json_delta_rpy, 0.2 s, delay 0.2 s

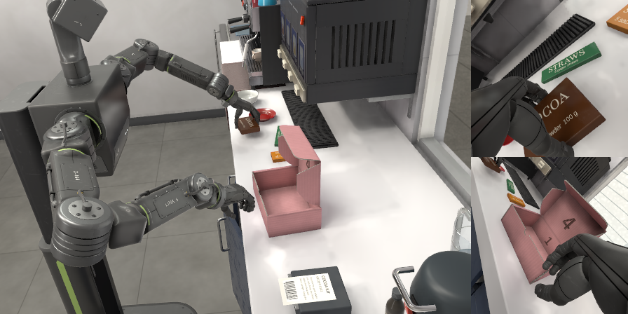R 433 -170 1009, 18 17 -97, 71 66 25, 22, tips 13 22 104, 18 57 105, 3 57 105, -10 58 102, -23 59 92. L 476 475 931, 0 0 -100, -98 -21 0, 70, tips 13 2 104, 18 -82 105, 3 -81 105, -11 -81 102, -23 -78 91. Base. Camera 472 -1092 1725, -3 86 -51, 100 -2 -8

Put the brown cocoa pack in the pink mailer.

{"right": {"position": {"x": -0.2, "y": -0.4, "z": 0.0}}, "left": {"position": {"x": 0.6, "y": -41.6, "z": 18.9}, "rotation": {"roll": -1.4, "pitch": 0.0, "yaw": -4.6}, "grip": 0.69}}
